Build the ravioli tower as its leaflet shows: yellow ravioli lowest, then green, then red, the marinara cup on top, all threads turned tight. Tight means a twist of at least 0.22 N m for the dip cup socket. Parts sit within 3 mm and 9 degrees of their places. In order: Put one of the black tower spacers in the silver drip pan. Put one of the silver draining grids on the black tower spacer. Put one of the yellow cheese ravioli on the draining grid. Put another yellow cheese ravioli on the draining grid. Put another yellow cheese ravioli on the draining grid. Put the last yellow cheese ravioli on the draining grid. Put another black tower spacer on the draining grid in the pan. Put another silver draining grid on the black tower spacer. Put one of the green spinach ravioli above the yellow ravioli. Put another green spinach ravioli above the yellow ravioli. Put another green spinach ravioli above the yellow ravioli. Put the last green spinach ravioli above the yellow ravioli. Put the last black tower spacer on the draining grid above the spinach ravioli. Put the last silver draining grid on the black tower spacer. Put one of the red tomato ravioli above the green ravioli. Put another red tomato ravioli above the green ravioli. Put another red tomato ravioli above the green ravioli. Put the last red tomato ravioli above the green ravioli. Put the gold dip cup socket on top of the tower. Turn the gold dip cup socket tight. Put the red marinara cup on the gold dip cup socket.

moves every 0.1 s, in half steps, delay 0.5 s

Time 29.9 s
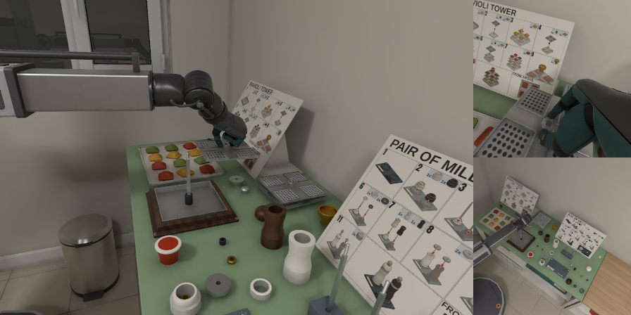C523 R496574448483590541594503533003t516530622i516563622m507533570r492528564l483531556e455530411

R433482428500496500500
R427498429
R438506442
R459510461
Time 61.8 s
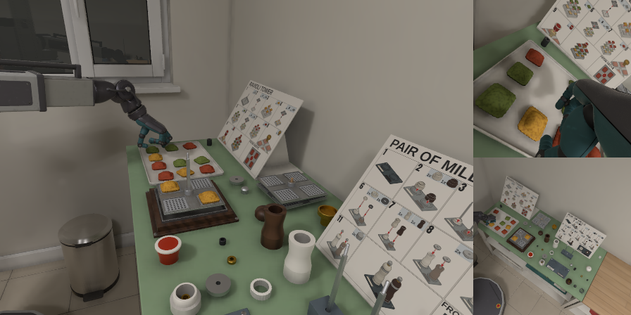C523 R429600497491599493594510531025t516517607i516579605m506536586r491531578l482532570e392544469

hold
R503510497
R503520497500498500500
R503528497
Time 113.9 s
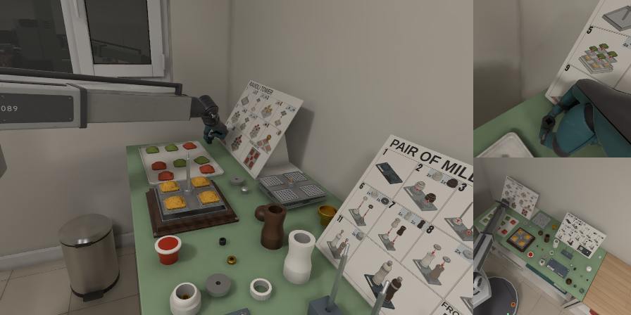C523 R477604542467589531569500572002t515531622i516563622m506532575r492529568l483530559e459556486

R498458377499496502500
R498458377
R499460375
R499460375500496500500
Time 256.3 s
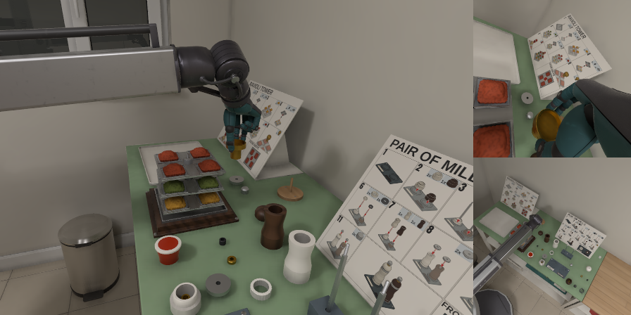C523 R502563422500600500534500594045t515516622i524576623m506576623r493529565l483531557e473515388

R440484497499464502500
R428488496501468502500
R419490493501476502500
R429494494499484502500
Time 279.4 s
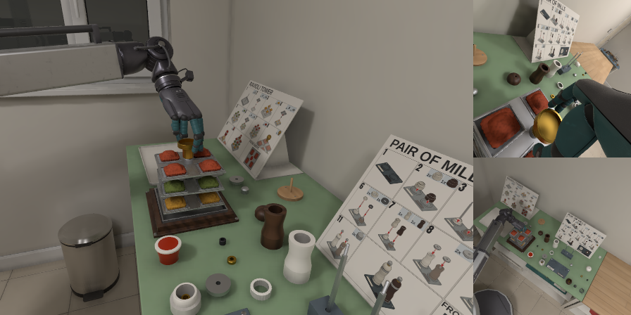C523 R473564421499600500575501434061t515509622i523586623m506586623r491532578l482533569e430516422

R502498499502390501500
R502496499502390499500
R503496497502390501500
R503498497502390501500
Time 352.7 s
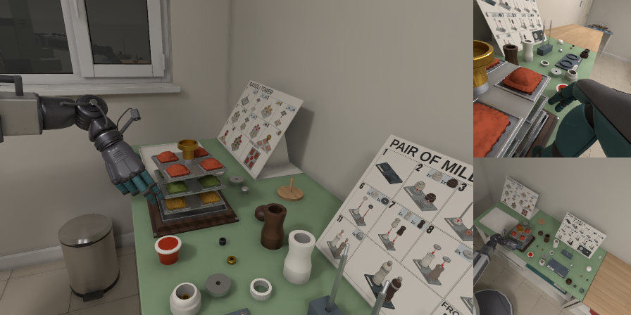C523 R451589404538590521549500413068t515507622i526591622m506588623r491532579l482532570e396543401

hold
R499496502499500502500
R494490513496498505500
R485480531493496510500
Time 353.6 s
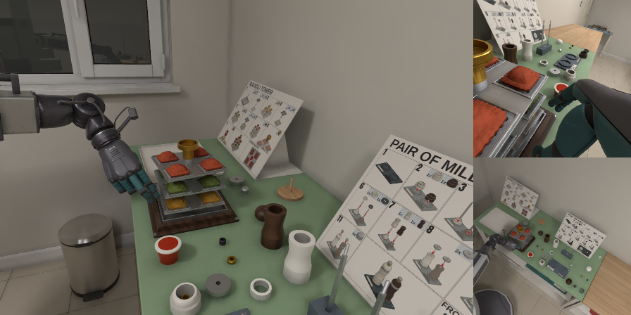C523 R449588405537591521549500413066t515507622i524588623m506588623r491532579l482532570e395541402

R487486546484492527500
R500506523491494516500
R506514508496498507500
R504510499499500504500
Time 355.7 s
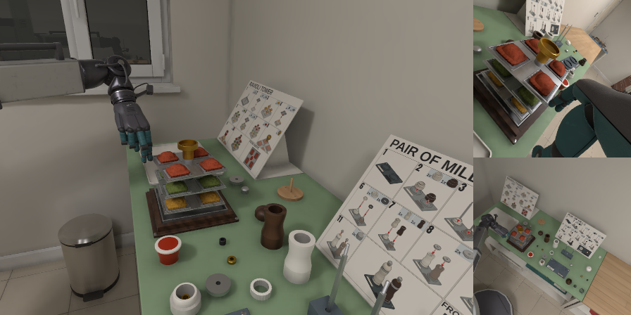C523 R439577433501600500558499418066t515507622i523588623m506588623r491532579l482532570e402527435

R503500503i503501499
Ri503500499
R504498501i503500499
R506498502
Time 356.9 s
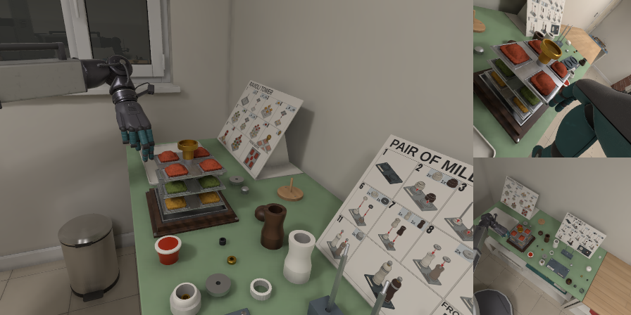C523 R439577434501600500558499418066t515507622i523588622m506588623r491532579l482532570e403527437

hold
R504500501
R506500502
R506500502
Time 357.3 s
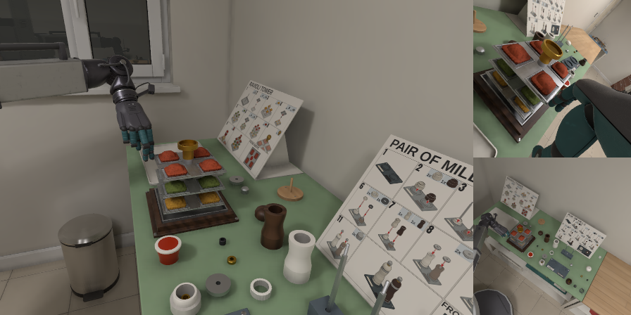C523 R439577435501600500557499418066t515507622i524588623m506588623r491532579l482532570e403527437

hold
R506500502
hold
Ri502502499
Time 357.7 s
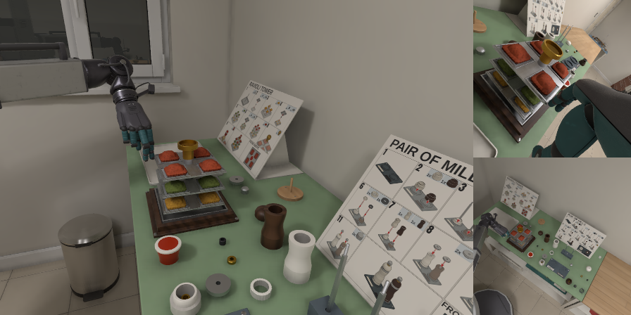C523 R439577435501600500558499418066t515507622i524588623m506588623r491532579l482532570e403527438

hold
R502500499
R501500496
R497500495
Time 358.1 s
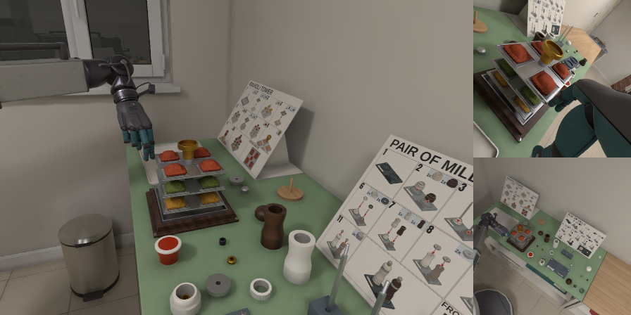C523 R439577436501600500557499418066t515507622i524587623m506588623r491532579l482532570e403527438

R495500494
R494500492
R492498491i499500501
R493498494i498499501
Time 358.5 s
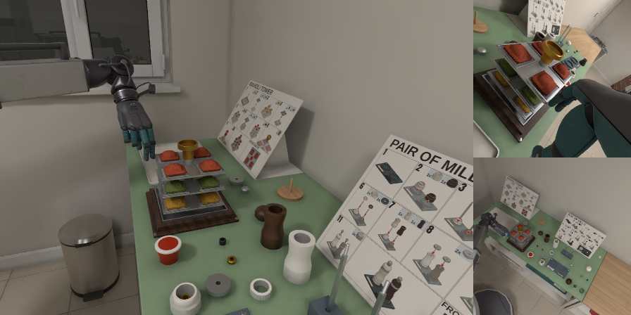C523 R439577436501600500558499418066t515507622i524588622m506588623r491532579l482532570e403527438

R495500494
hold
hold
hold
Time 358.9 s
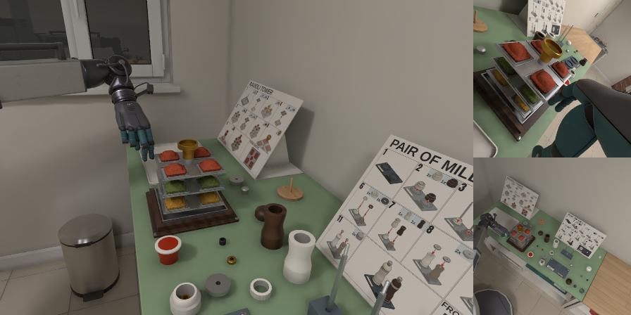C523 R438577435501600500558499418067t515507622i526589622m506588623r491532579l482532570e402527437

hold
R501500490499496502500t500498500i500502500m500502500
R500500477499490502500
R499502452500482500500t500499500
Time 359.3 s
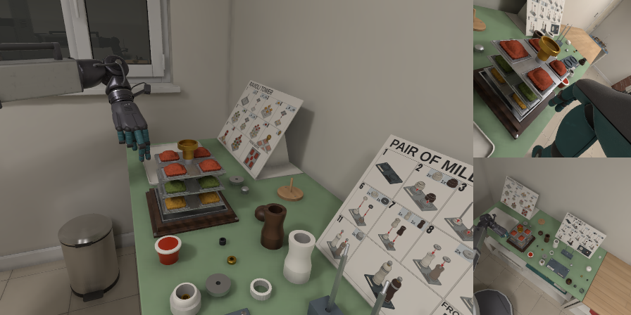C523 R437577434501600500558499419066t515507622i524588623m506588623r491532579l482532570e400527436

R502508428502478501500
R512514403502472501500
R522518390500468500500
R531520386500466500500
R542522391501464498500
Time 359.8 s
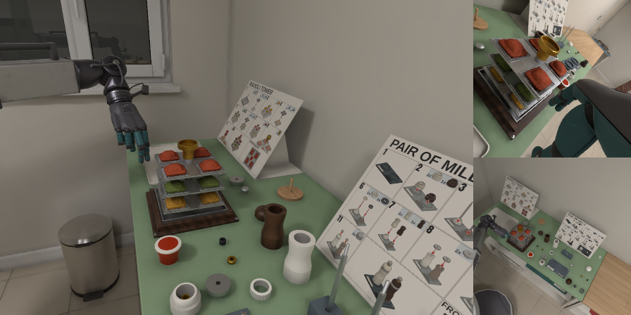C523 R436577431500600500562500422069t515505622i524590623m507590623r491532579l482532570e400527434

R554524395501462498500
R565526398498458499500
R576526405498454499500
R579526415501452498500
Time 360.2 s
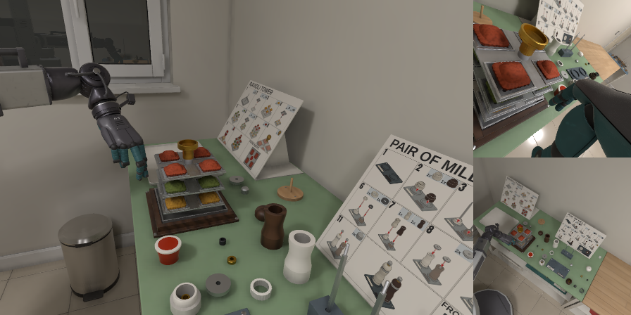C523 R439580410500600500578501438069t515505622i524590623m506590623r491532579l482532570e396529411

R578524425501452498500
R570522437501454498500
R550518458501462498500
R529516473501470498500
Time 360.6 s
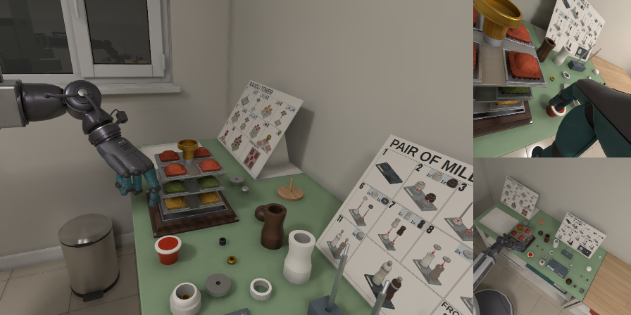C523 R451586388499600500593501464069t515505622i524590623m506590623r491532579l482532570e401533386

R514516487501482498500
R506516495
R501512498
hold
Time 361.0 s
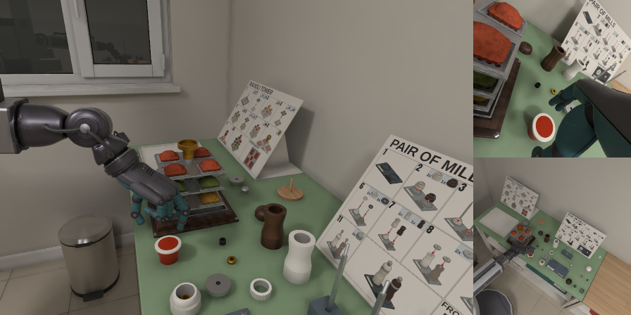C523 R466591373499600500600501498069t515505622i524590623m506590623r491532579l482532570e414538366

R502500499
hold
R502502499
R502508499
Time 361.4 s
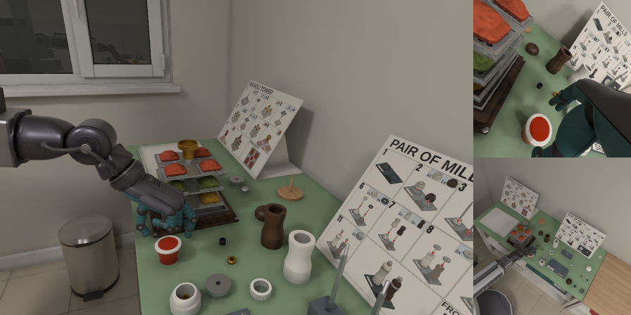C523 R468594371500600500600500510069t515505622i524590623m506590623r491532579l482532570e417541360

R502514499
R502522499500498500500
R501528498
R501526498
R502518499
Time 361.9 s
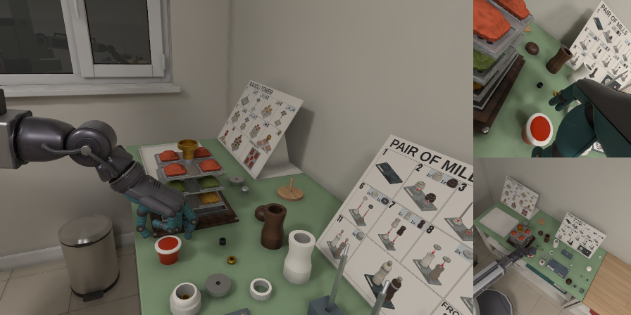C523 R468595371500600500600500509069t515505622i524590623m506590623r491532579l482532570e417541360

R501510498
R501504498
hold
Rt500501500i500499500m500498500
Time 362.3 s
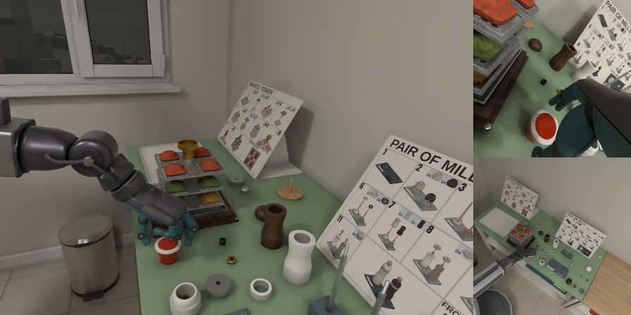C523 R468600371500600500599500510069t515505622i524590623m506590623r491532579l482532570e418545359

Rt500505500i500496500m500495500
Ri500495500
Ri500494500m500495500
Rt500502500i500494500m500495500
Rt500502500i500493500m500495500
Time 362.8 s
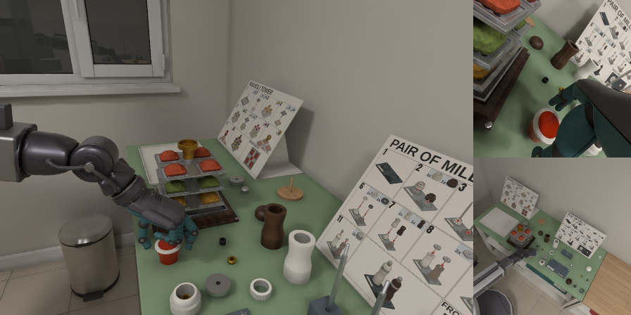C523 R468601371500600500599500510069t515505622i524590623m506590623r491532579l482532570e418547359

Rt500502500i500494500m500495500
Rt500503500i500494500m500495500
Rt500504500i500495500m500495500
Rt500499500i500501500m500495500
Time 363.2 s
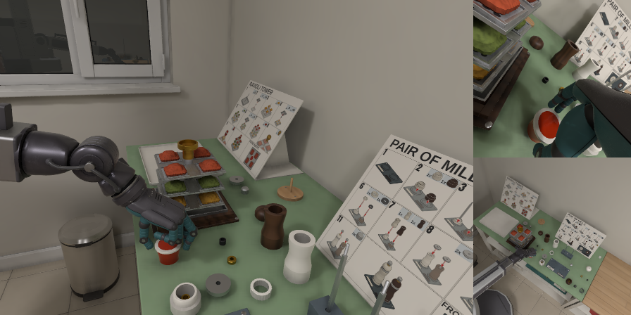C523 R468601371500600500599500510059t515510622i524584623m506584623r491532579l482532570e418547359

Rt500504500i500499500m500499500
Rt500509499i499496500m500497499r500499497l500499499
Rt501514498i499493500m500495499r500499496l501499496
Rm500494498
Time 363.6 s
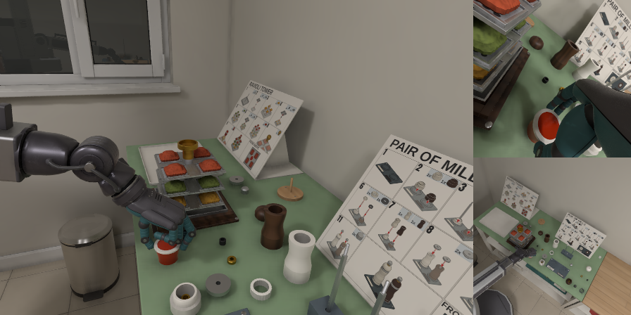C523 R468601371500600500599500510051t515512622i524578623m506578623r491532579l482532570e418547359

Rt501514498i499492499m500491498r500499496l502500496
Rt500513498r500499496l502500496
Rr500499496
Rr500499496l501499496
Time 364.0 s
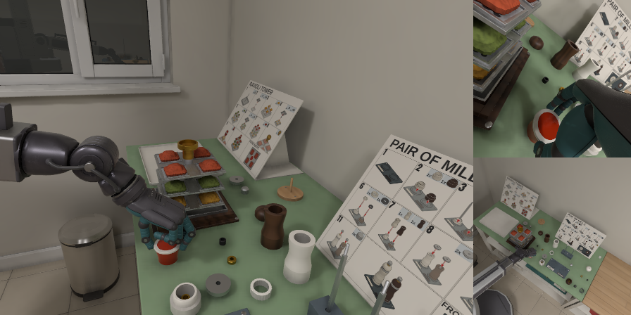C523 R468601371500600500599500510050t515513622i524577623m506578623r491531578l482532569e418547359

Rr500499496l500499496
R501498498
R501488498r500499496l500500497
R502474501r500499496
R503452503
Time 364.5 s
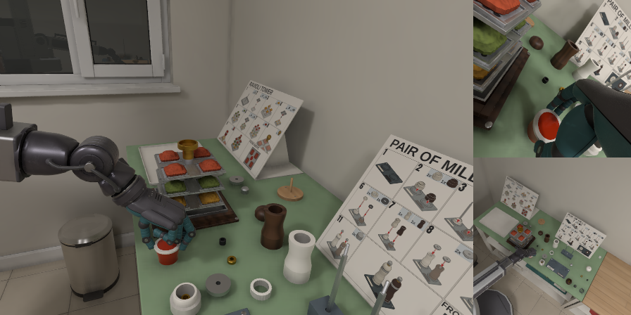C523 R468601371500600500599500510049t515513622i523577623m507577623r491530572l484531562e418547359

R504430509500498500500i500493500r500500496
R503414526502494501500
R506402543502490501500
R510400557500490500500
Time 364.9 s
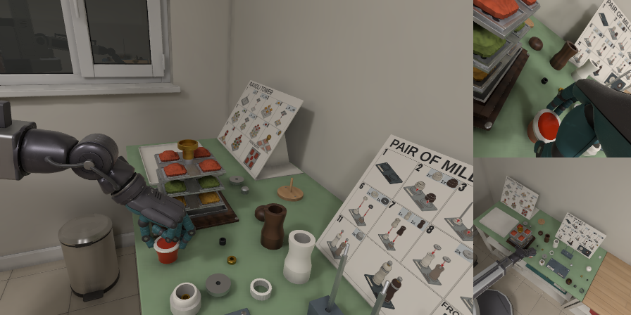C523 R468600371500600500599500510049t515513622i523577623m507577623r492529568l484531558e417546359

R511404568500490500500
R509412576499488502500
R509416582499486502500
R510422588502486501500
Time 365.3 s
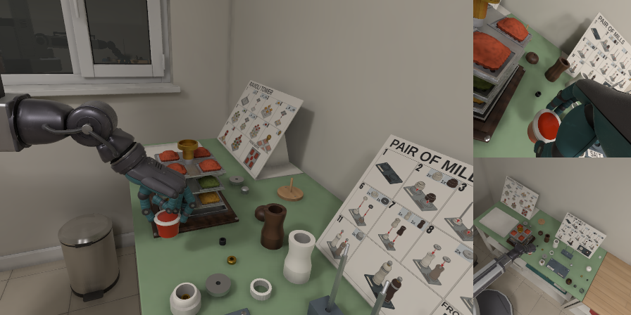C523 R469584375500600500599500513049t515513622i524577623m507577623r492528566l484531557e418535361

R509432592502486501500
R507446596502488501500
R506460593502488501500
R506478573502490499500
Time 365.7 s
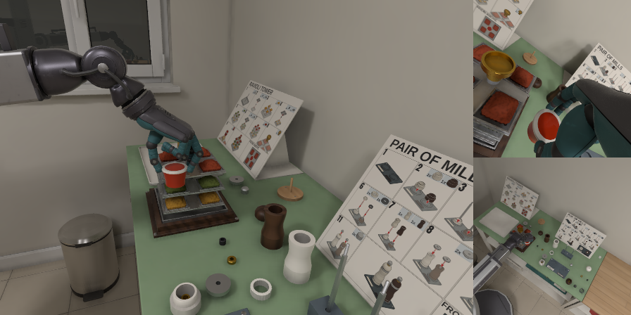C523 R471563391499600499598501522049t515513622i524577623m507577623r492528566l484531557e421517372

R504496549501492498500
R503512524
R500518506502498501500
R501512498
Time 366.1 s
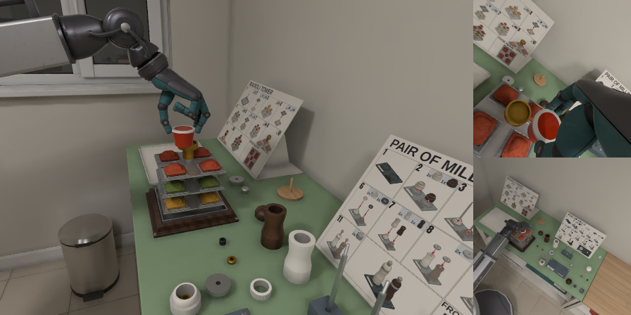C523 R472549412499600500595501531049t515513622i524577623m507577623r492528566l484531557e425505388

hold
hold
hold
R501506498
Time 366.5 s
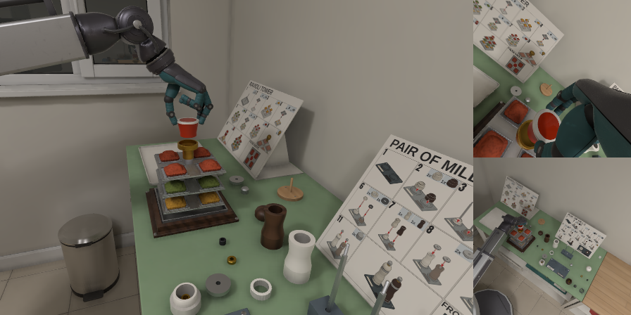C523 R473549422500600499594501535049t515513622i524577623m507577623r492528566l484531557e427503397

R501512498
R501518498502502501500t502514498m499493499r500500497
R501520498
R501518498
R501514498t501510499i499494500m500494499r500500498
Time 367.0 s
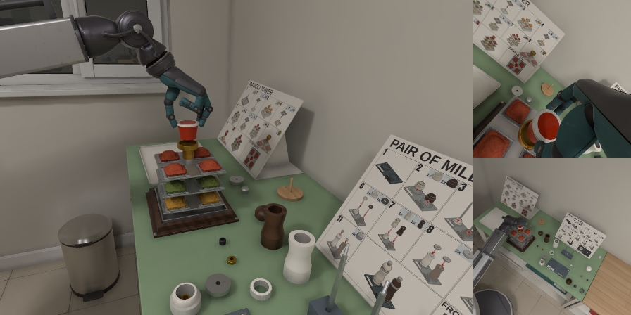C523 R473550422500600500593500536049t515513622i524577623m507577623r492528566l484531557e427505397

Rt500504500i500498500m500498500r500500499l500500501
Rt499500500i500501500m500501500r500500501l500500501
Rt500499500l501500500
Ri500501500m500501500l501500500
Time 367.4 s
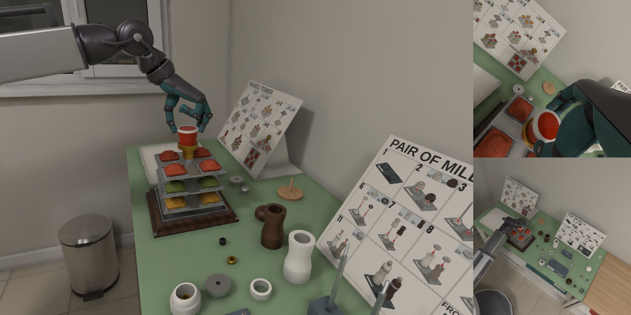C523 R473555422499600501594500535049t516513622i524577623m506577623r492528565l483531556e427508397

Rt500499500i500501500m500501500r500500499
Rt500497500i500503500m500503500
Rt500494499i500507499m500507499r500500503l499500504
Rt500492499i500511499m500509499r499501505l499500505
Rm500508499r500501505l499501510
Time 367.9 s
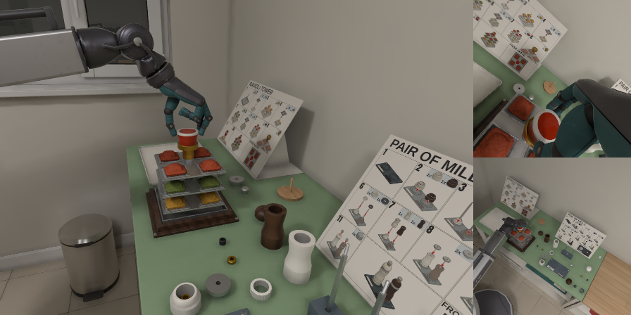C523 R473556422499600501594500535052t515512623i524578623m506579623r492528566l484531556e427509397

Rt500498500m500505500r500501503l500501506
Rt500501500r500501503
Rt500502500r500501503l500500505
Rr500501503l500500505
Rr500501503
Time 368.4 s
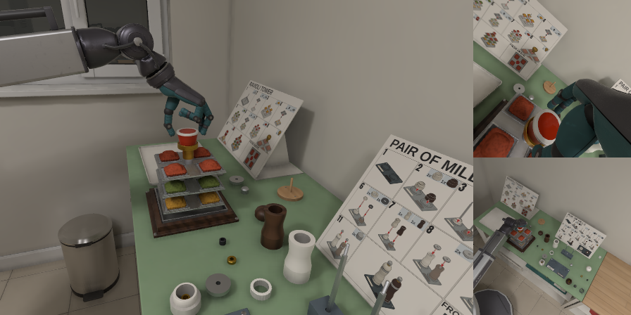C523 R473556422499600501594500535064t515506622i524585623m506585623r492528569l483530559e427509397

Rr499501503l500501502
Rl500501502
hold
R503490497
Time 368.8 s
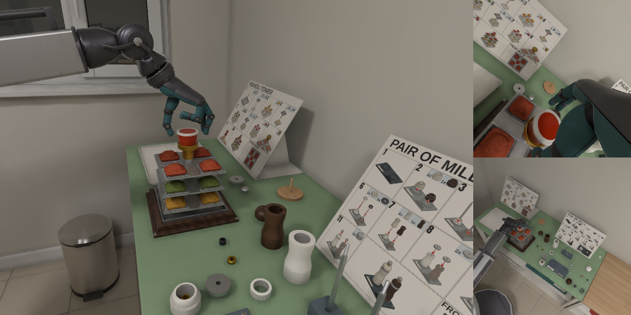C523 R473556422499600501594500535070t515505622i524590622m506590623r492530574l482531567e427509397

R501478496t500499500i499501500m500501500l500501501
R495470494t500495500i499505499m500505500
R488464492
R472456483
R455444474
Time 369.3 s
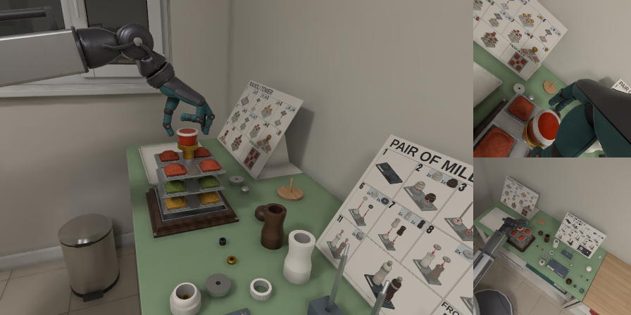C523 R473556422499600501594500535070t515505622i524590622m506590623r491531578l482532570e427509397

R443432467
R438426463
R440430464
R450444471
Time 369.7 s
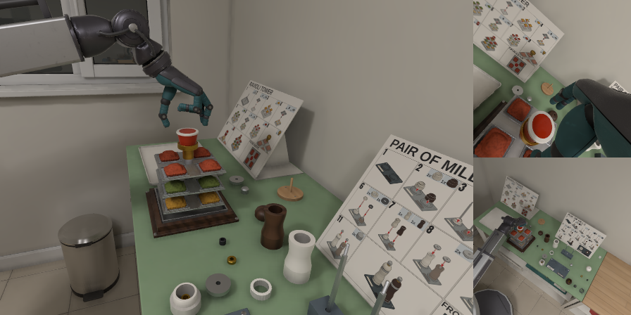C523 R470549420499600501594500535078t515501622i523594622m506594623r491531578l481532570e425504396

R466460480
R481476486
R492488491
hold
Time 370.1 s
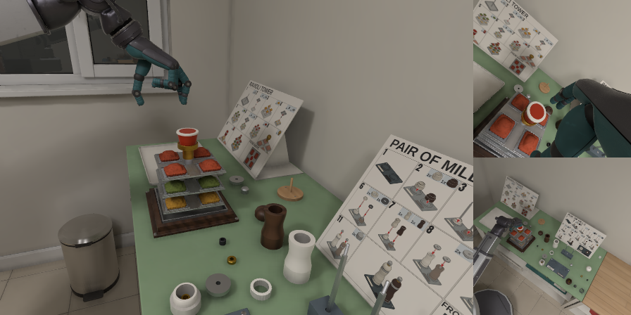C523 R458534414500600501594499535080t515500622i523595622m506595623r491531578l481532570e414493390

hold
hold
hold
hold
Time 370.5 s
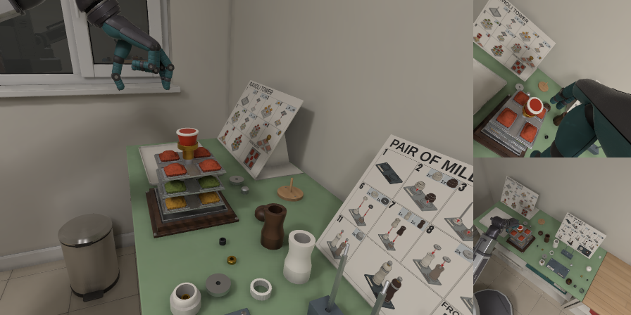C523 R451526410500600501594500535080t515500622i523595622m506595623r491531578l481532570e406486386

hold
hold
hold
hold
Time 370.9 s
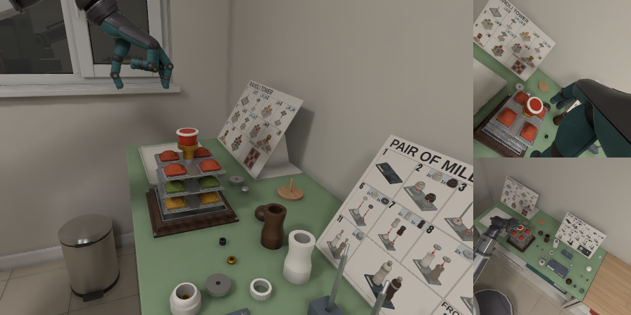C523 R450526410500600501594500535080t515500622i523595622m506595623r491531578l481532570e406485386

hold
hold
hold
hold
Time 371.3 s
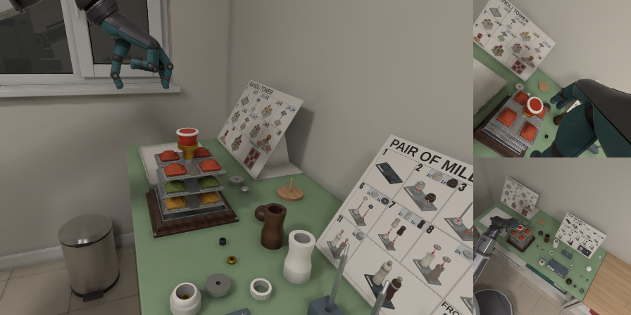C523 R450526410499600501594500535080t515500622i523595622m506595623r491531578l481532570e406485386

hold
hold
hold
hold
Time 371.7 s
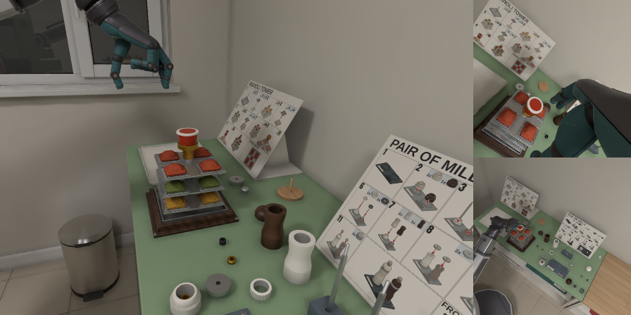C523 R450526410499600501594500535080t515500622i523595622m506595623r491531578l481532570e406485386

done
